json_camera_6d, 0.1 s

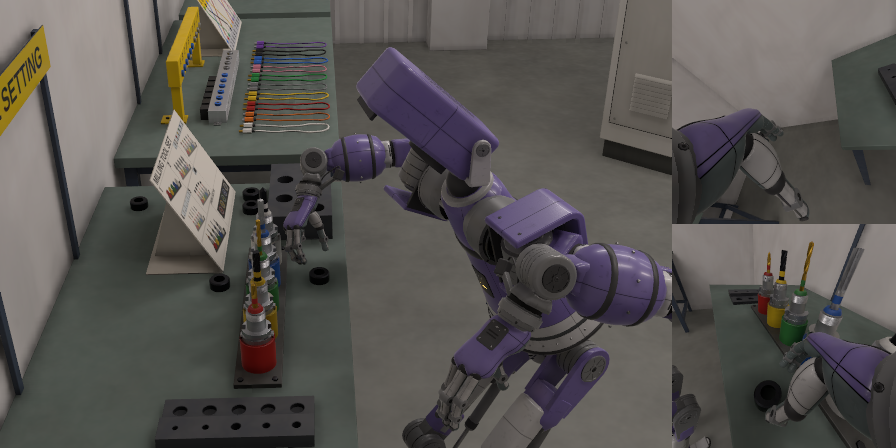R -57 69 2169, 31 93 21, -69 37 -62, 64, tips 15 7 125, 24 86 126, 6 86 126, -10 41 66. L 205 260 1328, 1 86 50, 83 -28 47, 96, tips 15 12 123, 21 -106 124, 4 -106 125, -13 -107 122. Base. Camera 1217, -1 -86 -50
{"right": {"position": [-0.057, 0.069, 2.169], "rotation": [0.652, -0.050, -0.756, -0.691, 0.372, -0.620], "gripper": 0.064, "thumb": [0.015, 0.007, 0.125], "index": [0.024, 0.086, 0.126], "middle": [0.006, 0.086, 0.126], "ring": [-0.010, 0.041, 0.066]}, "left": {"position": [0.205, 0.260, 1.328], "rotation": [-0.553, -0.413, 0.723, 0.833, -0.285, 0.474], "gripper": 0.096, "thumb": [0.015, 0.012, 0.123], "index": [0.021, -0.106, 0.124], "middle": [0.004, -0.106, 0.125], "ring": [-0.013, -0.107, 0.122]}, "base": [0.000, 0.000, 0.000]}

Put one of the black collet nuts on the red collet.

{"right": {"position": [-0.056, 0.076, 2.170], "rotation": [0.652, -0.049, -0.757, -0.691, 0.372, -0.620], "gripper": 0.060, "thumb": [0.015, 0.010, 0.125], "index": [0.024, 0.082, 0.126], "middle": [0.006, 0.082, 0.126], "ring": [-0.010, 0.041, 0.066]}, "left": {"position": [0.205, 0.260, 1.328], "rotation": [-0.553, -0.413, 0.723, 0.833, -0.285, 0.474], "gripper": 0.096, "thumb": [0.015, 0.012, 0.123], "index": [0.021, -0.106, 0.124], "middle": [0.004, -0.106, 0.125], "ring": [-0.013, -0.107, 0.122]}, "base": [0.000, 0.000, 0.000]}
